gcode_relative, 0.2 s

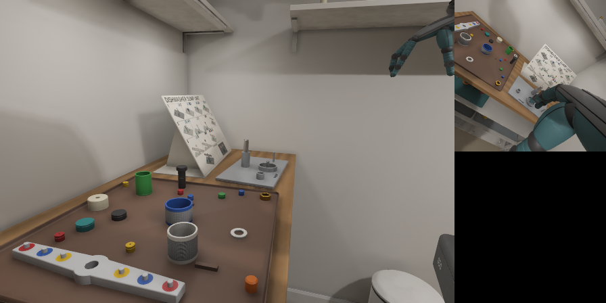R 243 -194 337, 0 0 -100, 100 0 0, 81, tips 13 -10 103, 18 89 104, 3 90 105. Base. Camera 312 509 283, 49 -84 -23, -86 -51 3

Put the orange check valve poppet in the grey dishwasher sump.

G91 G1 X0.9 Y-0.7 Z-0.3
M100 (base) 39.3 -16.3 3.1
